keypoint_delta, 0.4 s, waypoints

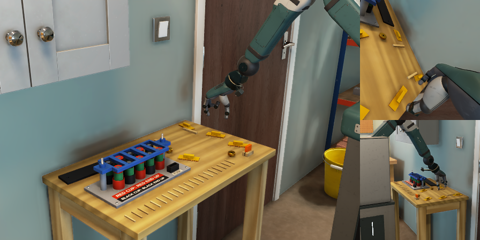R 147 538 1488, 8 98 20, -93 0 38, 36, tips 15 11 125, 15 80 126, 6 44 74. Base. Camera 628, 1 35 93, 100 -2 0

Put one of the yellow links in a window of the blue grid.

R505546502496501502505501499t500503499i500497500m500499500 B500500500
